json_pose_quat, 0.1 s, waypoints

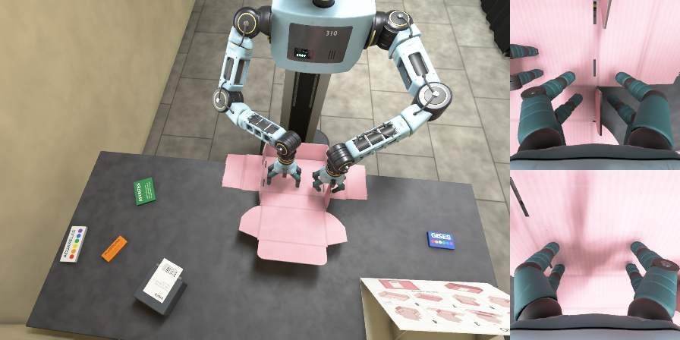R 444 -66 768, 13 0 -99, 0 100 0, 97, tips 19 -56 131, 19 56 130, -19 56 131, -19 -56 131. L 470 96 810, -4 0 -100, 0 100 0, 54, tips 19 36 131, 19 -35 131, -19 -27 131, -19 27 131. Base. Camera 961 -89 1807, -47 -8 -88, -12 99 -3
{"right": {"position": [0.444, -0.066, 0.768], "rotation": [0.065, -0.002, 0.998, -0.001], "gripper": 0.097, "thumb": [0.019, -0.056, 0.131], "index": [0.019, 0.056, 0.130], "middle": [-0.019, 0.056, 0.131], "ring": [-0.019, -0.056, 0.131]}, "left": {"position": [0.470, 0.096, 0.810], "rotation": [0.018, 0.002, -1.000, 0.000], "gripper": 0.054, "thumb": [0.019, 0.036, 0.131], "index": [0.019, -0.035, 0.131], "middle": [-0.019, -0.027, 0.131], "ring": [-0.019, 0.027, 0.131]}, "base": [0.000, 0.000, 0.000]}

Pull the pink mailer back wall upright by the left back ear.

{"right": {"position": [0.443, -0.067, 0.759], "rotation": [0.070, -0.004, 0.998, -0.009], "gripper": 0.082, "thumb": [0.019, -0.056, 0.132], "index": [0.019, 0.054, 0.132], "middle": [-0.019, 0.057, 0.131]}, "left": {"position": [0.471, 0.096, 0.810], "rotation": [0.019, 0.003, -1.000, 0.002], "gripper": 0.084, "thumb": [0.019, 0.054, 0.132], "index": [0.019, -0.047, 0.132], "middle": [-0.019, -0.008, 0.125], "ring": [-0.019, 0.008, 0.126]}}
